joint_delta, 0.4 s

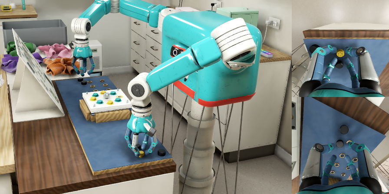R joints 86 77 -89 108 99 -75 -109, 441 -340 76, -2 0 -100, -91 42 1, 34, tips 0 -24 123, 24 0 123, 0 24 123, -24 0 123. L joints 106 72 -123 108 -75 55 87, 438 343 41, 0 0 -100, 74 67 0, 29, tips 0 21 123, 21 0 123, 0 -21 123, -21 0 123. Torso joints 447. Base. Camera 847 1300 656, -37 -84 -39, -92 39 3

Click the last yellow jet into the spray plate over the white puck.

Rt500500500i500500500m500500500r500500500 L489497499498491490504486t500491498i490500497m500510497r510500497 B500500500
